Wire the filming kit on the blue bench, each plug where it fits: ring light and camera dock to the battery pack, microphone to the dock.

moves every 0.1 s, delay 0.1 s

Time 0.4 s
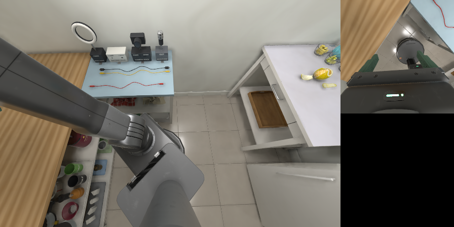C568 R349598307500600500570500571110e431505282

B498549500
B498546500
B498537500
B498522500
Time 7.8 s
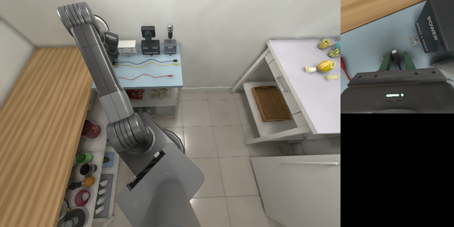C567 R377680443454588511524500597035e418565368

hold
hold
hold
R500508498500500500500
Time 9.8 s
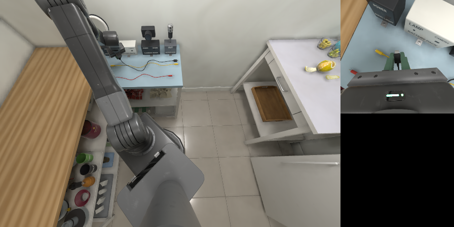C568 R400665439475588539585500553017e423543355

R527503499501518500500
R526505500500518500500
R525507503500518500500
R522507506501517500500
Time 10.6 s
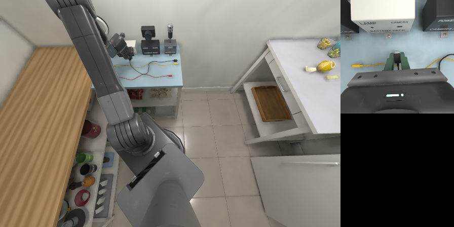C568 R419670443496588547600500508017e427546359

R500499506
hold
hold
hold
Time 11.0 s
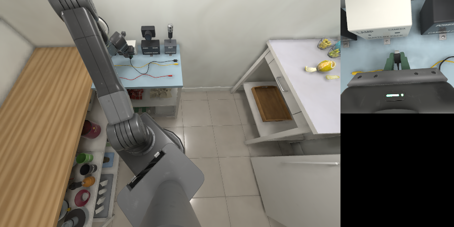C568 R419670447498588547600500504017e427548361

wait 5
R500511492
R500522487501501500500
R499522490
R499514495500500500515
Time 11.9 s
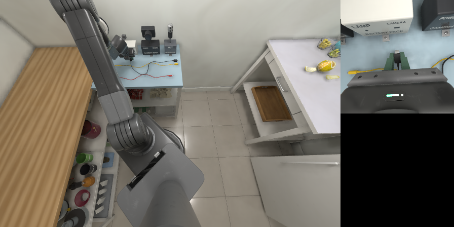C568 R419675444499588547600500503017e426550362

R499507498
hold
hold
hold
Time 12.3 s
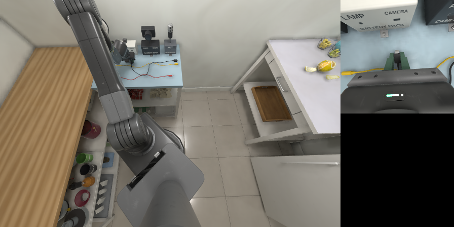C568 R419679443499588547600500503017e426553364

hold
hold
hold
hold
R500499495
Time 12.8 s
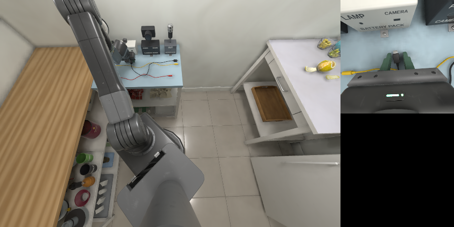C568 R419679443499588547600500503032e426553364

R500500491500500500468
R500500493
hold
hold
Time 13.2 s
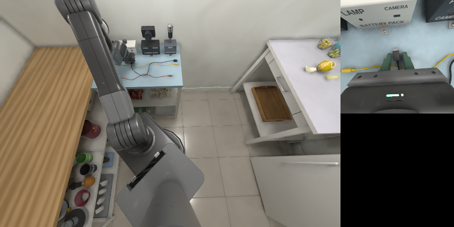C568 R418679441499588547600500503021e427552364

hold
hold
R501486500
R502474503
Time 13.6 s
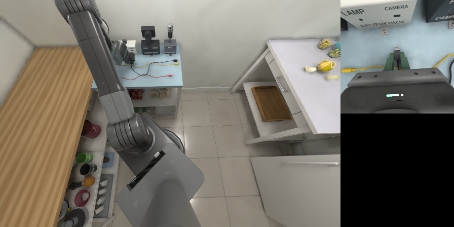C568 R419679441499588547600500503017e427552364

R503474511
R504481520
R502490523
R500497520
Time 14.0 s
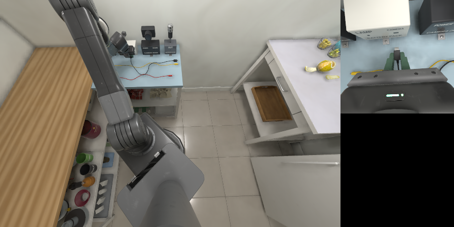C568 R420669448498588547600500503017e427548361

R500500514
R500500509
R500499504
hold
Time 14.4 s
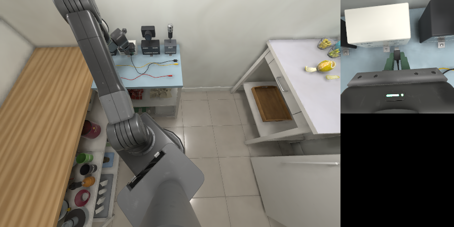C568 R420670454499588547600500503017e427551363

hold
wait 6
R501499502502500500500
R501499505504500500500
R500499505504500500500
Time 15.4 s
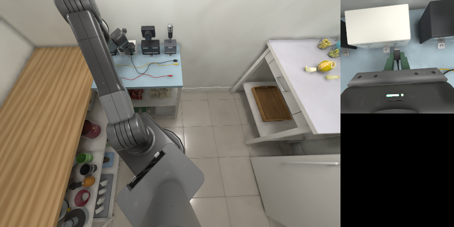C568 R420670455499588548600500503017e427552363

R499498504
R500498504
R500499505
R500499506
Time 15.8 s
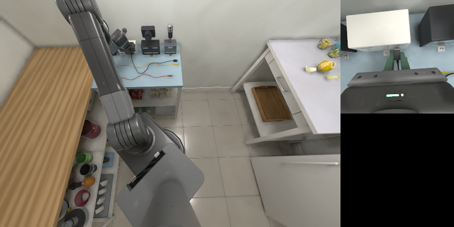C568 R420670457499586550600500503017e427553364

R500498507
R500499508
R499499509502500501500
R500499508
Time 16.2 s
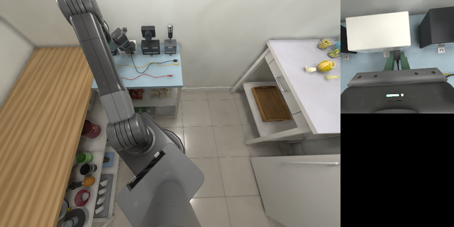C567 R420670459499587550600500503017e427554365

hold
R500499507
hold
hold
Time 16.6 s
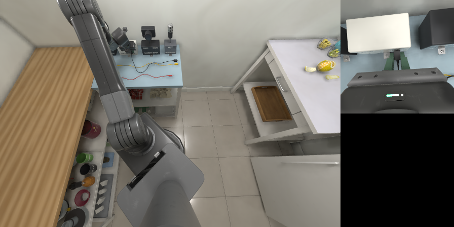C567 R420670460498587550600500503017e427555366

R500499502
R500499499
R500499498
hold
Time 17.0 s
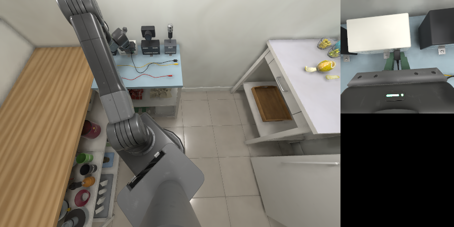C568 R420670459498586551600500503017e427554365

hold
R501498499500500500515
hold
hold
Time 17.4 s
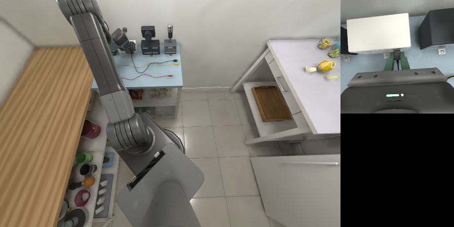C568 R420670459498586551600501503017e427554365

R500499499
hold
hold
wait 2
R504486491500502500500
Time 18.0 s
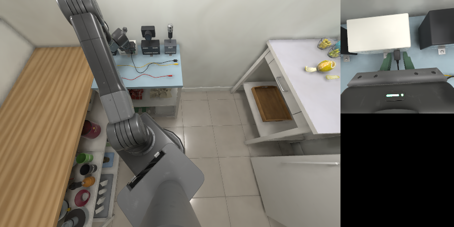C568 R420670459498586551600500503032e427554365

R511476484500505500500
R522480484500510500500
R532493489500515500500
R537499493500518500500
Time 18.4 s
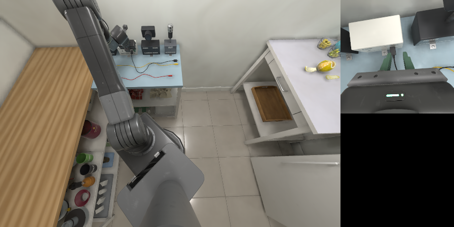C567 R425663455502586551600500495032e430547361

R538500493500519500500
R537501493499519501500
R537501493499519501500
R537501493500518500500
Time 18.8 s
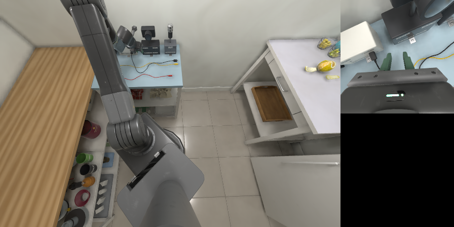C568 R441664452516587548594501467032e436546362

R537501493500518500500
R537501493500518500500
R537501494500519500500
R536500495499519500500
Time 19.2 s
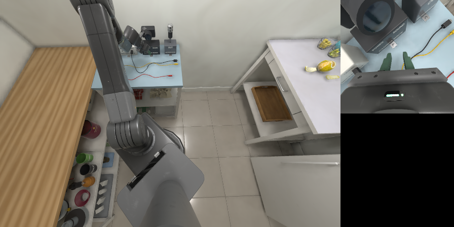C568 R458664449527587541582501442032e441546363

R536500495499518500500
R536500495500518500500
R537501496500519500500
R536501497500518500500
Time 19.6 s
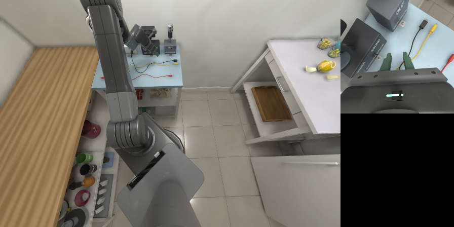C568 R474665447537587531562501422032e447548365

R535501497499518500500
R536500497499518500500
R535501497500519500500
R535501497500519500500
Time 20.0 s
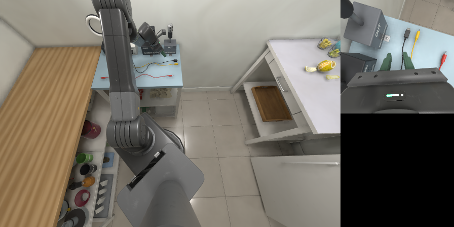C568 R490666446544588519538501408032e454552369

R534500498500518500500
R531500497500516500500
R526500497500513500500
R517500498500509500500
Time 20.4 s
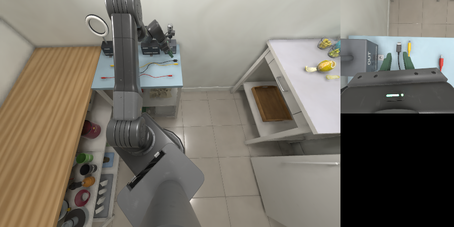C568 R504667445547588506512501401032e461558372

R510499499500505500500
R504499499500502500500
hold
hold
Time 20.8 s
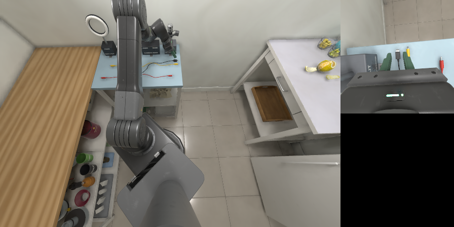C568 R510667445547588501502500400032e463560373

hold
hold
R500510498
R500522498500501500500
R500525499
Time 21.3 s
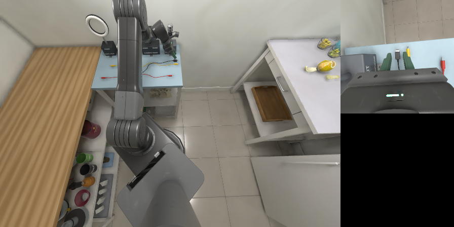C568 R510670445547588501502500400032e463561374

R500521499
R500514498
R500508499
R500503499
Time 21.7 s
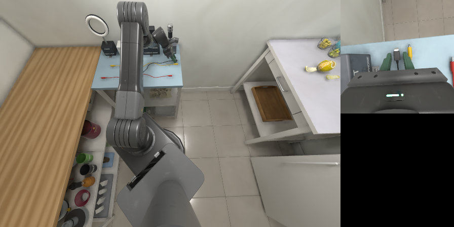C568 R510679445547588501501500400032e464568377

hold
hold
R500499499500500500468
hold
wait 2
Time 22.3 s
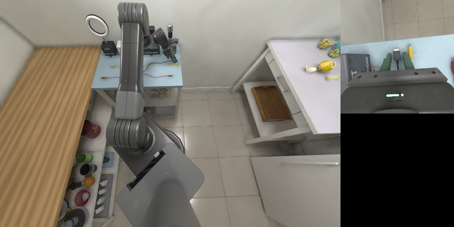C568 R510680445547588501501500400032e464569377

hold
hold
hold
hold
R498488499500494500500
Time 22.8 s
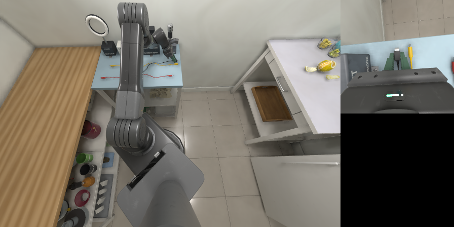C568 R510680445547588501501500400017e464569377

R495478500500488500500
R489475499501485500500
R483479498500483500500
R479481498500482500500
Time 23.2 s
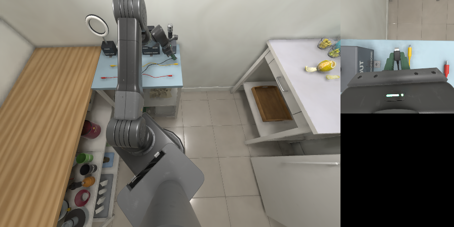C568 R507673445546588508516500401017e463561373

R478483498500482500500
R477485499500482500500
R475488499500482500500
R474492499500482501500
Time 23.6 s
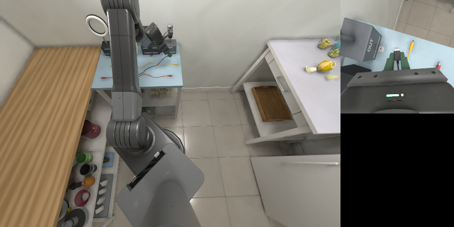C568 R497666445543588520543500410017e458551368

R473494499500482501500
R472496498500482500500
R472497499500482500500
R472499499500482500500
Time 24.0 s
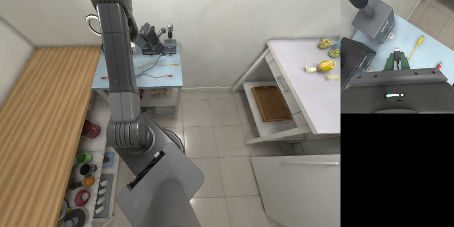C568 R486663445536588531566500425017e454546364

R471500500501482501500
R471501500501482501500
R471502499500482500500
R471503499500482500500
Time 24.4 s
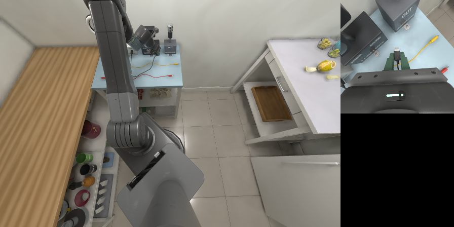C568 R473663446525588540584500446017e450543362

R471504500500482500500
R471505501500482500500
R472506501500482500500
R473507503500482501500
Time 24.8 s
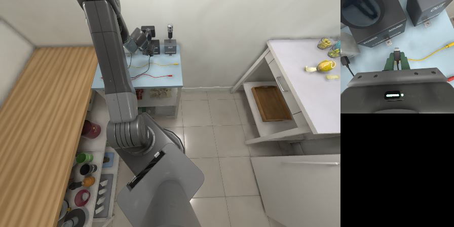C568 R460665446514588545596500471017e446543362

R476508506500483501500
R483506511500486500500
R489504515500489500500
R494502514500493500500
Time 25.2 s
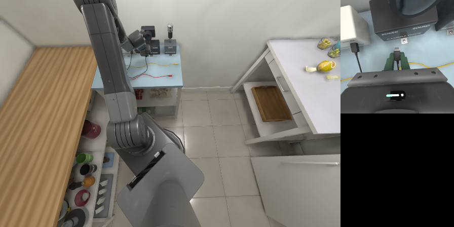C568 R450669450502588547600500495017e443546364

R498500511500496500500
R499499505
hold
hold
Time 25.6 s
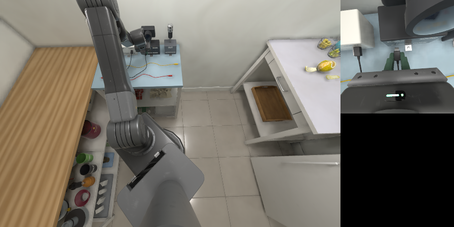C568 R448670455498588547600501503017e443549366

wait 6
R500499500
R501499502
R501498504
R500498505
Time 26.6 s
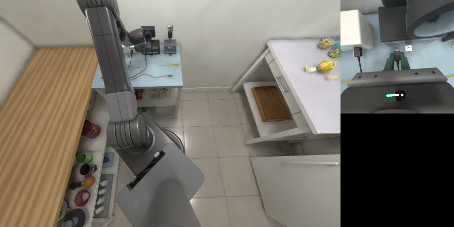C568 R449670455498588547600500503017e443550366

R500498505
R500499505
R500499505
R499498505
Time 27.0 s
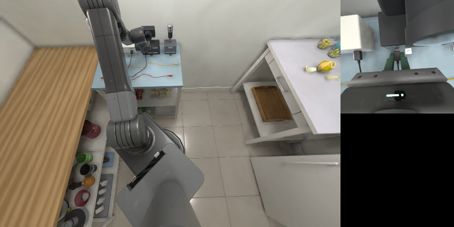C568 R449670458498588547600500503017e443551367

R500498506
R500498508
R500498509
R500498509
